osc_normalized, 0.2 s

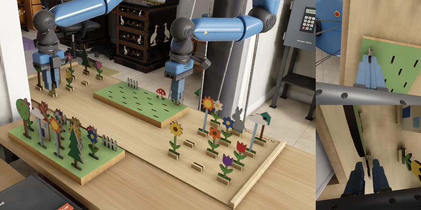R 585 -309 50, 0 0 -100, -100 2 0, 19. L 371 80 64, 0 0 -100, 100 -2 0, 4. Base. Camera 1197 602 516, -72 -52 -45, -61 79 5

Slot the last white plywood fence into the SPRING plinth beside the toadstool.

[0.001, 0.000, -0.011, 0.000, 0.000, 0.000, 0.59, -0.002, -0.001, -0.003, 0.000, 0.000, 0.000, 1.00, 0.000, 0.000, 0.000]
